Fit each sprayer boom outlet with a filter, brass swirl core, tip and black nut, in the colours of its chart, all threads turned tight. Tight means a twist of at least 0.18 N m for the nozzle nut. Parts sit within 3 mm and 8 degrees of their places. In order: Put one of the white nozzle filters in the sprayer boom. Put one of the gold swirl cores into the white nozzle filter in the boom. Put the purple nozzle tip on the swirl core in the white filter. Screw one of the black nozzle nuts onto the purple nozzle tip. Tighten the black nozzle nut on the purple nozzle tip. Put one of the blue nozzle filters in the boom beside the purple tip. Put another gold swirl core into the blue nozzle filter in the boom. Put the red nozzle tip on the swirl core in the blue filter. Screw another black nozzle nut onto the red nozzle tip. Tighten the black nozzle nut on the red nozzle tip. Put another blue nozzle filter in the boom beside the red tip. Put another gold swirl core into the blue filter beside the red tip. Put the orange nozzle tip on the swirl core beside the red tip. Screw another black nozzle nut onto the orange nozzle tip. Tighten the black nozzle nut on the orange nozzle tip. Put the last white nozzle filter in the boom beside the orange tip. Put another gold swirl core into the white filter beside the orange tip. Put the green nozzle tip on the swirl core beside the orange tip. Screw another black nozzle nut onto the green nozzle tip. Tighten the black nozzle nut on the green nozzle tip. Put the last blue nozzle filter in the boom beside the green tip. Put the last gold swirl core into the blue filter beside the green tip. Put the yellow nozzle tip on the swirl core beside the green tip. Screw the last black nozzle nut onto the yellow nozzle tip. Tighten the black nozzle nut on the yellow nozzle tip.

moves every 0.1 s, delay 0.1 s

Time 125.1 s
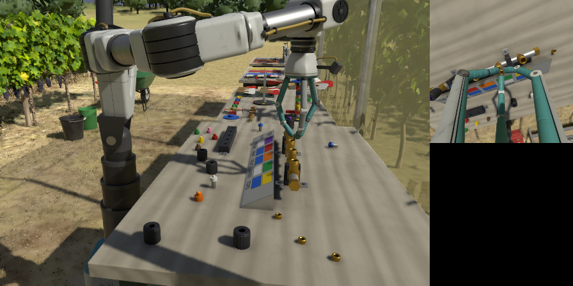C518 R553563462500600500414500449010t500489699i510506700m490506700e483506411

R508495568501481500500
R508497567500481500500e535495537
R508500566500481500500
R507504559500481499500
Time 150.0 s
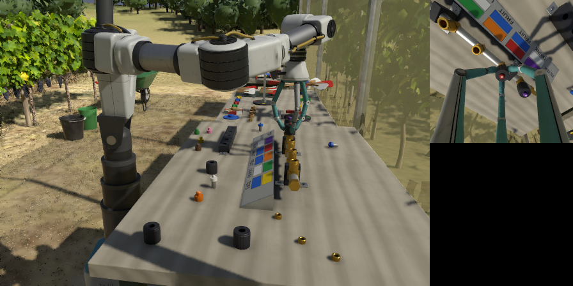C518 R558571502500600500497500600025t500483699i517510699m483511699e504516434

R498500501500546500500
R499500501500527500500
Rt501521493i466483484m531482486
hold
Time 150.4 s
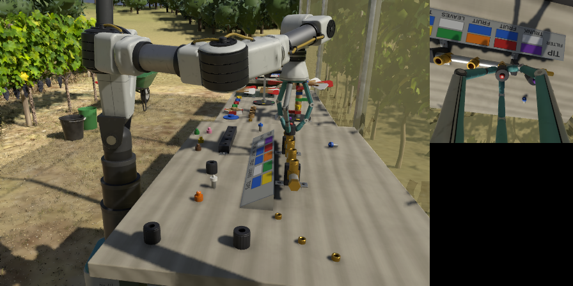C518 R558571502500600500551500586025t500483699i517510699m483511699e504517434

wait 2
Rt500513496i479490492m519489493
R499500501500498500500t500502499i496498499m503498499
R499500501500494500500t500499500i501500500m499500500
R499500501500487500500t500499500i501501500m499501500
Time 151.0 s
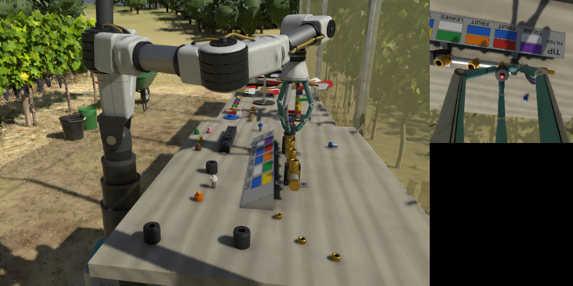C518 R558571502500600500552500585026t500482699i518511699m483510699e504517434

R499499501500470500500t500498500i501501500m499501500
R499499502500453500500t500498500i502501500m499501500
R499498502500440500500t500493500i504502500m495503500
R499498503500434500500
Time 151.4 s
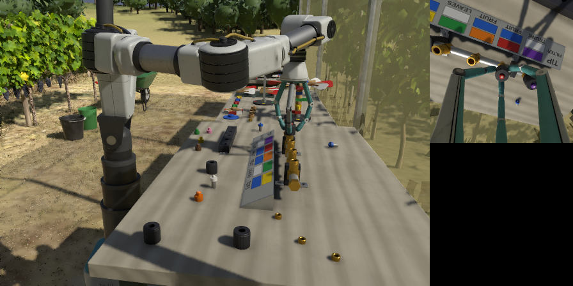C518 R558572502500600500527500596031t500479699i520512700m481511699e504517434

R500498502500432500500i502501500m497501500
R500499502500432500500
R499499501500432499500
R499499501500432499500
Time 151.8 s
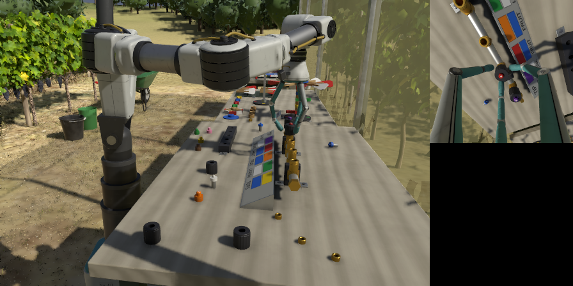C518 R558572503499600500455500589041t500473699i523514700m476513699e505516434

R499499501500431500500
R499499501500431500500
R499499501500431500500
R499499501500432500500
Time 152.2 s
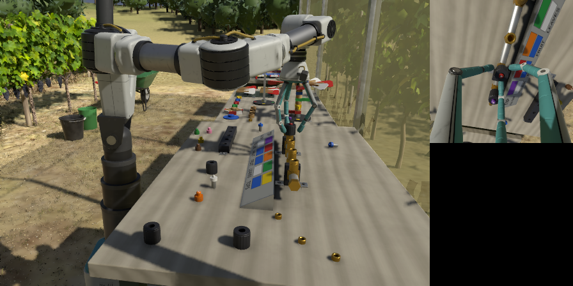C518 R558572502500600500409500541041t500473699i523514700m476513699e505516434

R499498501500432500500e499496498
R499499501500432500500
R499499501500431500500
R499498501500431500500
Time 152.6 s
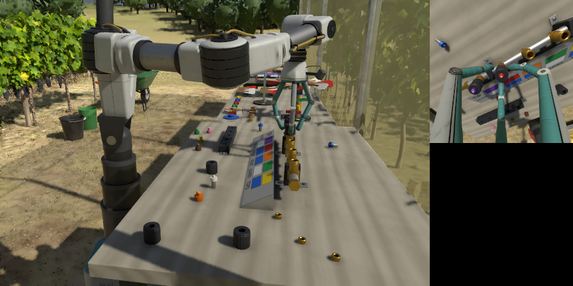C518 R558572502500600500409499458041t500473699i523514700m476513699e505515434

R498498501500431500500
R499499501500432500500
R499499501500432500500
R499499501500432500500
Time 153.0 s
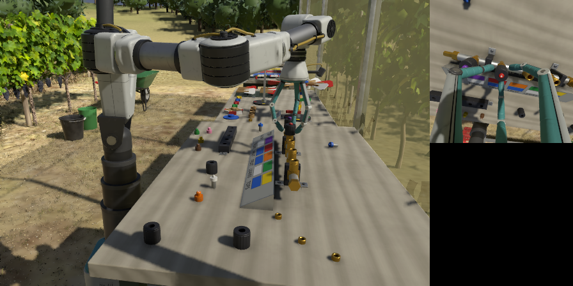C518 R558572503500600499465499406041t500473699i523514700m476513699e505514434

R499499501500431500500
R498499501500431500500
R499499501500431500500
R499499501500432501500
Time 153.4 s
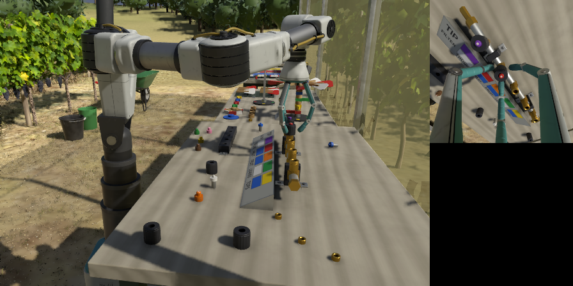C518 R558572502500600500540499408041t500473699i523514700m476513699e504514434

R499499501500432501500
R499499501500432500500
R499498501500431500500
R499498501500431500500e499496499
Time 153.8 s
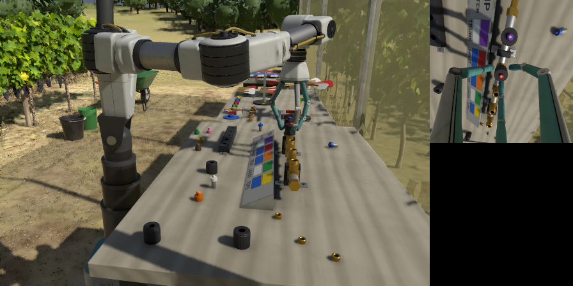C518 R558572503500600500592500462041t500473699i523514700m476513699e504514434

R499499501500431500500
R499499502500435500500
R499499501500453500500
hold
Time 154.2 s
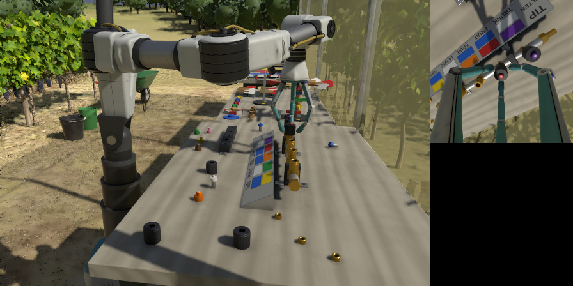C518 R558572503500600500593500537041t500473699i523514700m476513699e504513434

R499499501500489500500
hold
R499498501500499500500
hold
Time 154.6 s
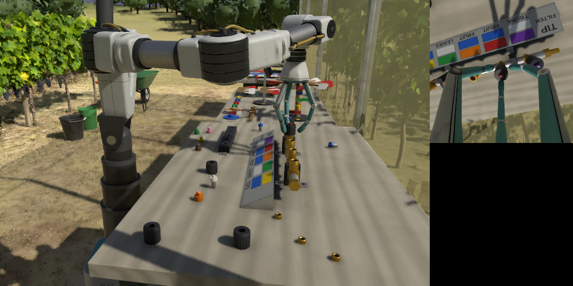C518 R558572503500600500582500557041t500473699i523514700m476513699e504513434

Rt500504501i496497500m504498501
R498499501500501500500
R498499501500502500500t500504500i496497500m504498500
R499499501500504500500t500506500i495497500m505497500
